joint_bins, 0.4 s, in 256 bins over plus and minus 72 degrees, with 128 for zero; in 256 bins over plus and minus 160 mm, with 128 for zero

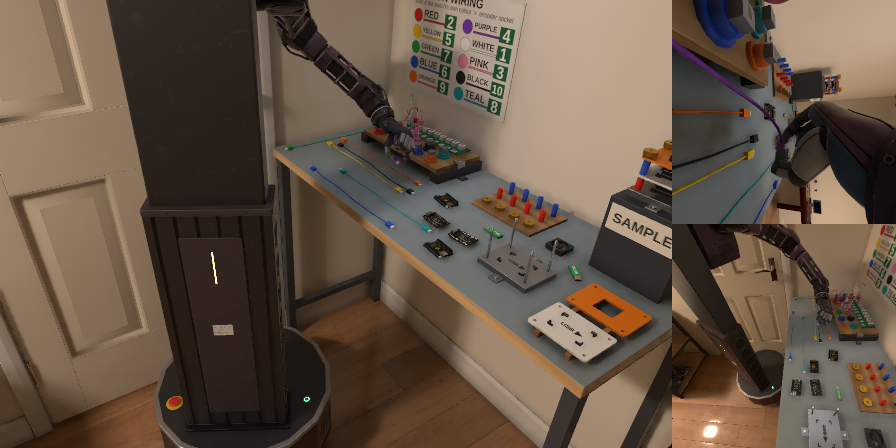R joints 66 -1 131 88 -150 -35 68, 179 -444 872, -63 12 -77, -38 -91 16, 3, tips 13 27 91, 16 48 93, 5 38 53, -9 36 47, -18 35 42. Torso joints 806. Base. Camera -1053 -221 1446, 85 -4 -53, -4 -100 1

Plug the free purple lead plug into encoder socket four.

121 126 119 138 133 148 157 0 128 128 128 128 128 128 128 128 128 128 128 128 128 128 128 128 128 128 128
